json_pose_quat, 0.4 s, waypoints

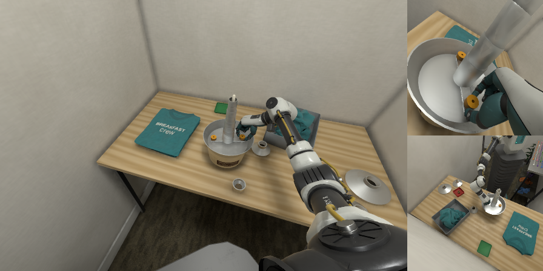R 529 -431 147, 6 16 -99, 80 59 14, 13, tips 15 27 125, 15 66 125, 7 43 73, -10 40 65, -22 39 59. Base. Head -23 46. Camera 68 -37 751, 64 -27 -72, -39 -92 0
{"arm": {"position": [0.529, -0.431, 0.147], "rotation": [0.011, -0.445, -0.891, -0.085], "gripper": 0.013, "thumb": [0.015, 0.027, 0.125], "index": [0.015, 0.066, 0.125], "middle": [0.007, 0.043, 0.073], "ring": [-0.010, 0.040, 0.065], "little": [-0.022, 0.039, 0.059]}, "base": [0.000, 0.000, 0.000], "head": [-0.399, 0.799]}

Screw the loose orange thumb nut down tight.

{"arm": {"position": [0.527, -0.432, 0.148], "rotation": [0.014, -0.675, -0.730, -0.104], "gripper": 0.000, "thumb": [0.017, 0.048, 0.118], "index": [0.018, 0.047, 0.119], "middle": [0.007, 0.043, 0.069], "ring": [-0.010, 0.040, 0.061], "little": [-0.020, 0.040, 0.055]}, "head": [-0.397, 0.799]}
